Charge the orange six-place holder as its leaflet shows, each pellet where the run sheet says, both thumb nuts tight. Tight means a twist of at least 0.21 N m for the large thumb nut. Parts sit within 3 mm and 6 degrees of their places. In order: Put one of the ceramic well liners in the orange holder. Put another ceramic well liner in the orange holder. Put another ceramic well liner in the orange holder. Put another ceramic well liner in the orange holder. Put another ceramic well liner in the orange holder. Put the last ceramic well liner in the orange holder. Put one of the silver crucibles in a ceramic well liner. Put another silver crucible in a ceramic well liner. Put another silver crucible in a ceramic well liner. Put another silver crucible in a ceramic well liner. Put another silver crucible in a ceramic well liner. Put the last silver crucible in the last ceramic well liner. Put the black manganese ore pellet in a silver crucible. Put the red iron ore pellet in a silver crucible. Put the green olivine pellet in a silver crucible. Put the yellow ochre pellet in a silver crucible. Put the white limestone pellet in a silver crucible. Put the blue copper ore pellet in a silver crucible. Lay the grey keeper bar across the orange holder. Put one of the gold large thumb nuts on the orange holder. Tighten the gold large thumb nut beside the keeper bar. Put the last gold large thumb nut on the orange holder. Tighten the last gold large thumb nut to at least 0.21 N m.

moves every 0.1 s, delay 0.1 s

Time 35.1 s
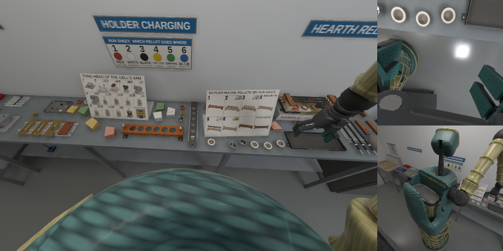C554 R637635332500600501597501477112e585474301

hold
R500495502
R501489505500500500495
R502492511500497500500
R503503517500493500493
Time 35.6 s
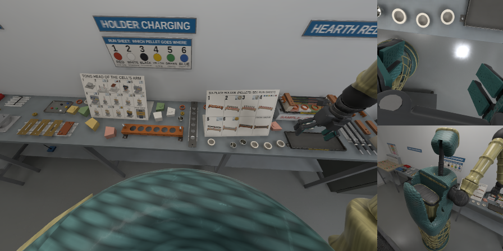C554 R638632334500600501598501479107e583473301

R505513521500488500500
R507517522500484500493
R506519519500482500500
R504520517500482500493
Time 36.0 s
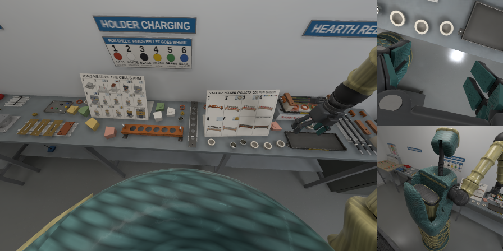C554 R640638342499600500600501497093e588478304

R503522514500482500500
R502524513500482500493
R503525511500482500500e518518510
R503525510501482500493e517519510
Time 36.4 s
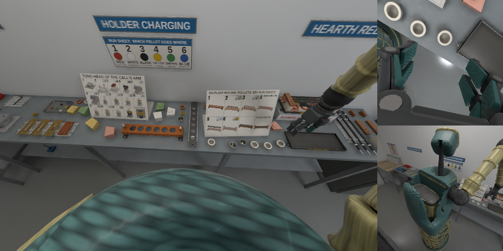C554 R642648348499600500597501525079e596485309

R502525508501482500500e519518508
R501526506501482499494e520519507
R501527504500482499500
R501528504500482500496
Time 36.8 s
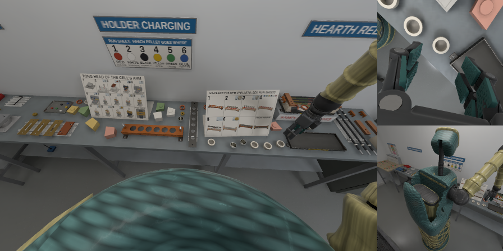C554 R643661352500600500585500553066e606496314

R500527503500482500500
R500527502500482500500
R499525501500484500500
R500523500501487500500
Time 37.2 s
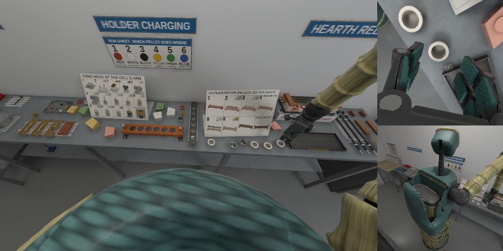C554 R643672353500600499570501572062e612503316

R499516500501492500500
R500507499500497500500
hold
R499498500
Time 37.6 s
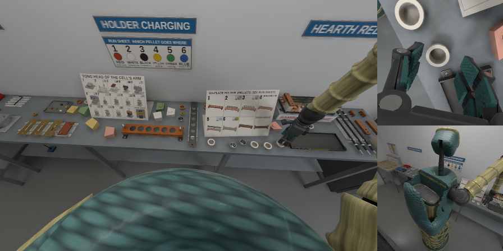C554 R643678353500600500562500578062e616509318

hold
hold
R499508499
R499515497
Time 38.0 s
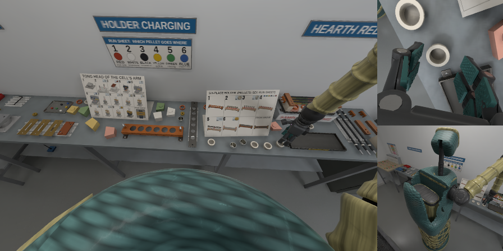C554 R643678353500600500562500578062e616510318

R499520497
R499521499
R499518500
R499513499
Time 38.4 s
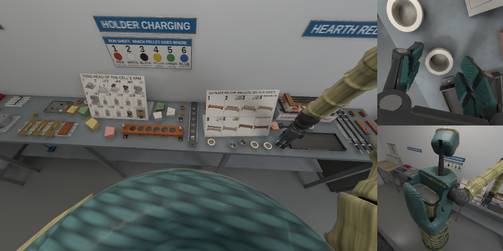C554 R643687352500600500562500578062e618517321

hold
R499501499
hold
R500500500500500500478
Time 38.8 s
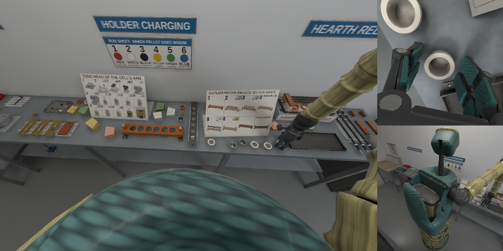C554 R643689352500600500562500578062e619518321

R500500500
hold
hold
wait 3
Re505500496
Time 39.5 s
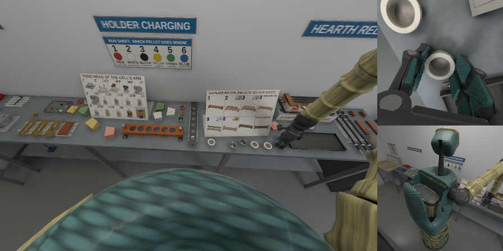C554 R643689352500600500562500578044e619518321

Re510500493
Re512500492
Re512500492
R500500500e512501492
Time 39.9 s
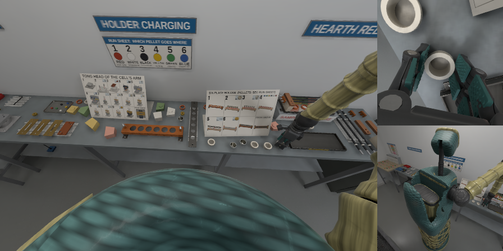C554 R643689352500600500562500578044e623518318

Re513501491
Re512501491
R500500499e511501492
Re513501491
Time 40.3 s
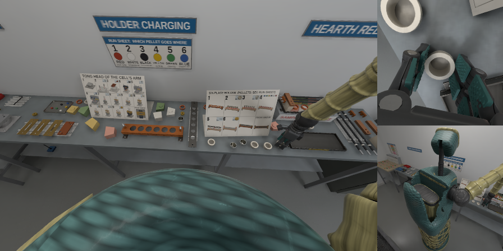C554 R643688352500600500562500578044e628518315

Re514502490
Re514503490
Re514503489
Re516504488
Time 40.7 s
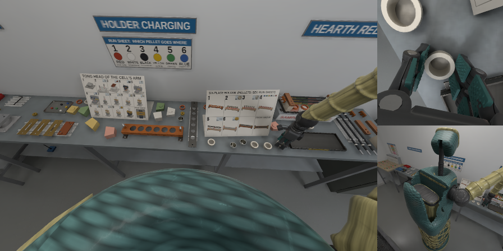C554 R643689352500600500562500578044e634519310

R500500500500500499500e516504488
Re517505487
Re516506487
Re518507485
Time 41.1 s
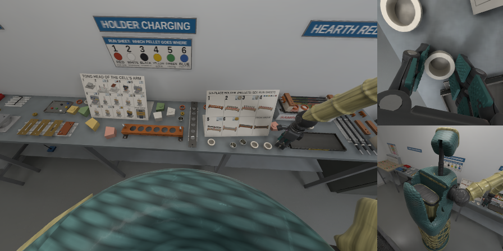C554 R643688352500600500562500578044e641521305

R499501499e519508484
Re521509482
Re522511481
Re523513480
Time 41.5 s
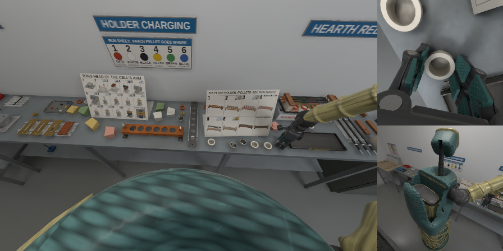C554 R643688352500600500562500579044e650524298

Re524516478
Re524517477
Re523519477
R499502499e523521476
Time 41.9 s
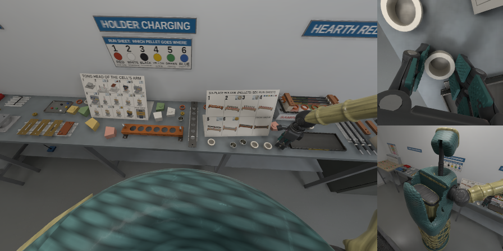C554 R643688352500600500562500579044e659531288

Re523523475
Re522525475
R499495500
R498483500
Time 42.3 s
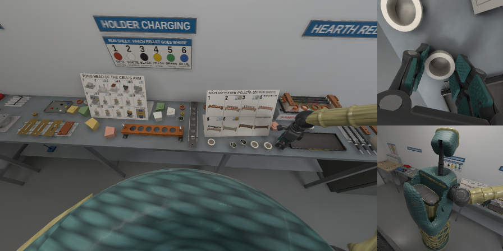C554 R643688352501600500562500579044e667539279

R494472501
R489467501499499500500
R484469501499498500500
R480473503499497500500
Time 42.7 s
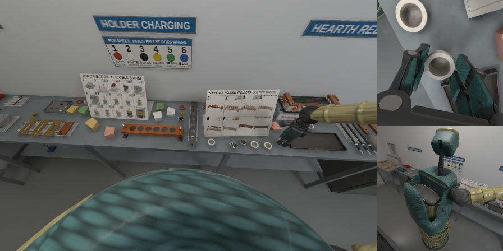C554 R640676353500600500561500579044e666530275

R473479504500496500500e494486502
R467483505500496500500e491489509
R459488504500496500500e486489517
R452492506500496500500e482490525
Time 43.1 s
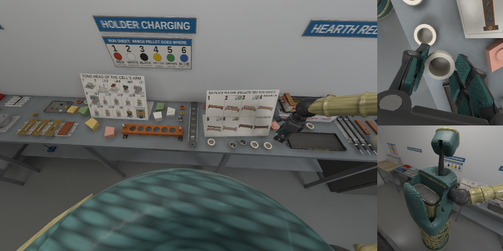C554 R627668354500600500557499582044e662525279

R448496507500496500500e479491529
R445497508500495501500e476492532
R445497507500495501500e474493532
R444496507500495501500e473493532
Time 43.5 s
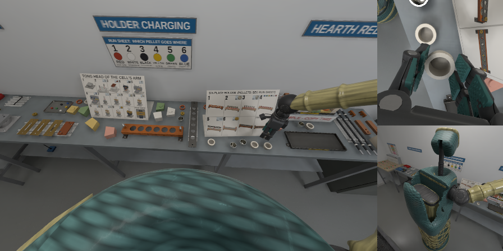C554 R605666357500600500551500586044e651521293

R445497506500495501500e472495531
R445497507500495500500e470496531
R446497507500495500500e469497530
R446497507500495501500e467497530
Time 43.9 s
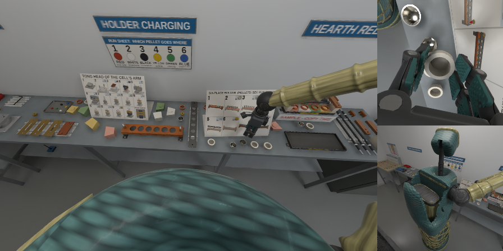C554 R581665360501600500544500590044e638518307

R445497507500495501500e466498529
R445497507500495501500e464499528
R445497507500495501500e465500526
R445497507501495501500e464502525
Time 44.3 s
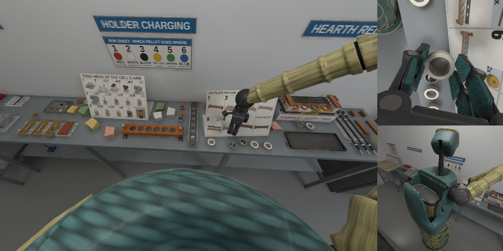C554 R558664363500600500537500593044e622517319

R446497506501495500500e464501523
R445497506500495500500e462503523
R445497506500495500500e462504521
R446498507500495501500e463505519
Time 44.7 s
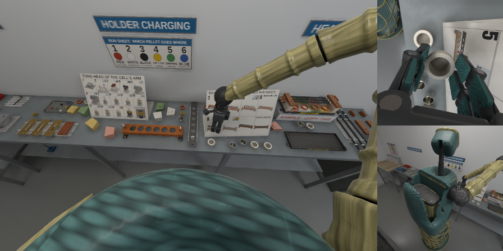C554 R534662365501600500530500595044e605519329

R445497507500495501500e462505518
R446497507500495501500e462506517
R446497506500495500500e462507516
R445497506501494500500e461508515
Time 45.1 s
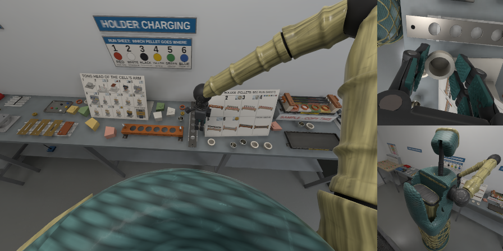C554 R511661368500600499523501597044e588521337

R445498507501495501500e461509513
R445499506500495501500e460511512
R446501506500495501500e460512511
R447503506501495501500e460515511
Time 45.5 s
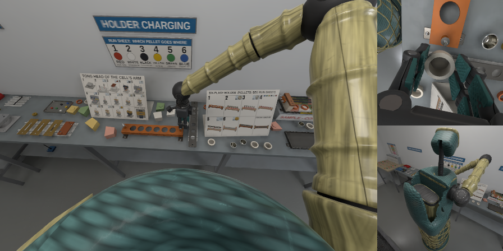C554 R487660371500600499515501599044e570526342

R452508505501495500500e468522511
R458512504500496500500e472527511
R466515504500497501500e476523508
R475518503501497501500e478519506
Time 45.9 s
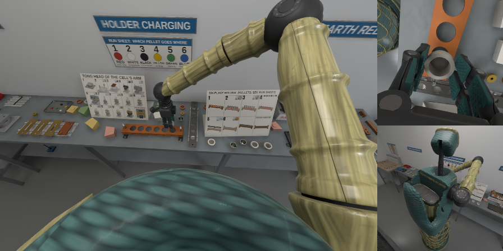C554 R468665373501600499509501600044e557536347

R483521502
R491521501501498500500
R497516500
R499507500
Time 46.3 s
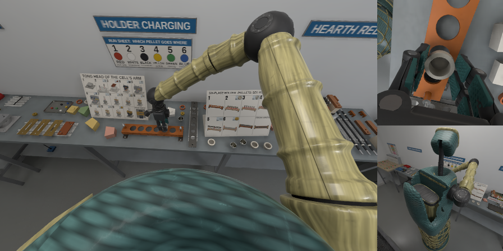C554 R461673374500600500505500600044e551543348

hold
hold
hold
R500501499
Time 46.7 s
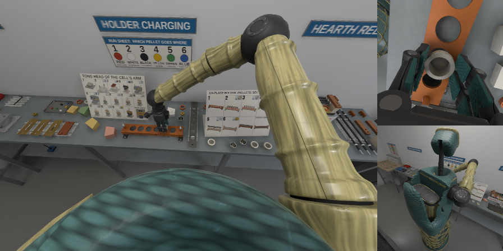C554 R461674374500600500505500600044e550543349

R500503498
R500505498
R500505499
R500505500
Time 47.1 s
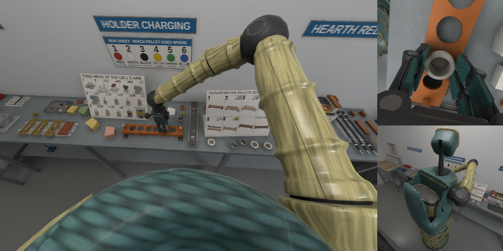C554 R461675374500600500505500600044e550543349

R500504500
R500504500
R500504500e502508502
R500505500e502508502
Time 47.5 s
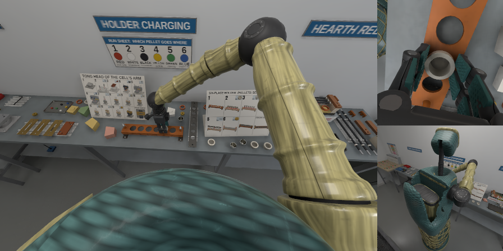C554 R461678374500600500505500600044e550546349

R500505500e500505501
R500504500e499502500
Re499500500
hold
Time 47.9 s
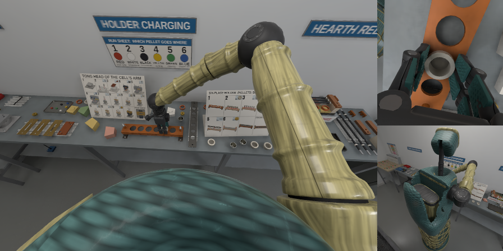C554 R461679374500600500505500600044e550546349

hold
R499500500500500500513
hold
hold
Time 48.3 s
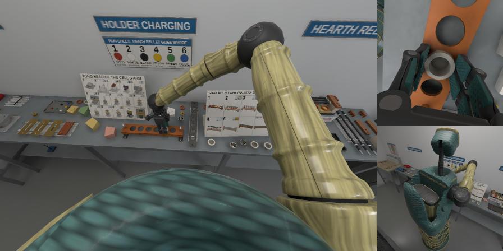C554 R461680374500600500505500600055e549547349

R500500499
hold
R501493500
R502483500
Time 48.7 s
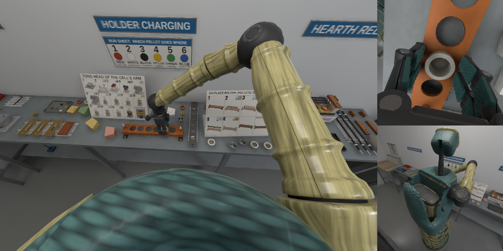C554 R461680374500600500505500600057e550546349

R507477499
R513476498
R521478496e525482495
R528482496
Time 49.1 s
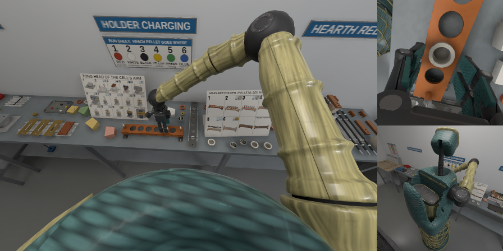C554 R465670373500600501505499600057e556538347

R537487494499500500500
R544490493e538483492
R549494492e542489492
R552498492e543489490
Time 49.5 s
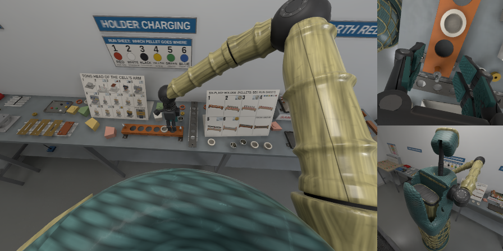C554 R481664370500600501505499600057e572530344

R555501491e542491489
R555503491e543491487
R554503491e541493486
R554504491499500500503e541494485
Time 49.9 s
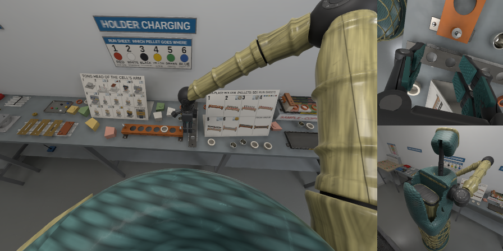C554 R502665367500600501505500600057e586527340

R554504491e541495484
R554504491e541496482
R554504490e540497480
R554504491500500499500e540497479
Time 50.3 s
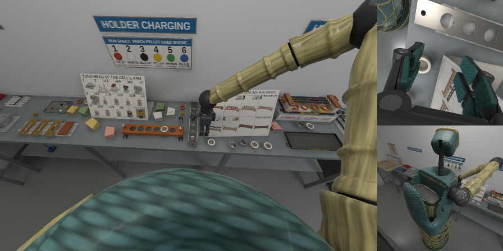C554 R528667363499600500505500600060e609525330

R554504491e539498478
R554504491e539499476
R554504491e538500474
R554504491e537500472
